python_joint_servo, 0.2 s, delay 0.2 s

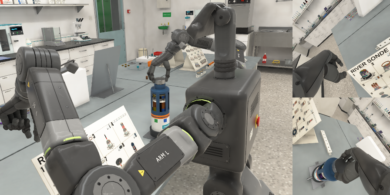R joints 143 74 -112 122 110 -68 8, 380 -250 302, -1 0 -100, 76 65 -1, 47, tips 15 17 124, 21 80 126, 4 79 125, -12 73 122, -28 74 109. L joints 141 89 -100 111 90 -90 22, 381 439 333, 0 0 -100, -100 0 0, 9, tips 15 -30 124, 15 -65 125, 6 -43 74, -10 -40 66, -22 -39 60. Torso joints 261. Base. Camera -161 747 626, 50 -80 -34, -85 -52 -3
right.servo_j([2.495, 1.295, -1.961, 2.127, 1.912, -1.190, 0.139])
right.gripper.move(0.047)
right.move_thumb(0.015, 0.017, 0.124)
right.move_index(0.021, 0.080, 0.126)
right.move_middle(0.004, 0.079, 0.125)
right.move_ring(-0.012, 0.073, 0.122)
right.move_little(-0.028, 0.074, 0.109)
left.servo_j([2.469, 1.554, -1.751, 1.942, 1.578, -1.577, 0.388])
left.gripper.move(0.009)
left.move_thumb(0.015, -0.030, 0.124)
left.move_index(0.015, -0.065, 0.125)
left.move_middle(0.006, -0.043, 0.074)
left.move_ring(-0.010, -0.040, 0.066)
left.move_little(-0.022, -0.039, 0.060)
torso.move(0.261)
base.move(0.000, 0.000, 0.000)

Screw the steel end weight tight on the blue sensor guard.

right.servo_j([2.617, 1.124, -2.038, 2.301, 1.540, -1.426, 1.251])
right.gripper.move(0.032)
right.move_thumb(0.017, 0.041, 0.119)
right.move_index(0.020, 0.064, 0.123)
right.move_middle(0.004, 0.069, 0.123)
left.servo_j([2.467, 1.555, -1.753, 1.943, 1.576, -1.574, 0.387])
left.move_thumb(0.016, -0.030, 0.124)
left.move_middle(0.006, -0.044, 0.074)
left.move_little(-0.021, -0.039, 0.060)
torso.move(0.262)
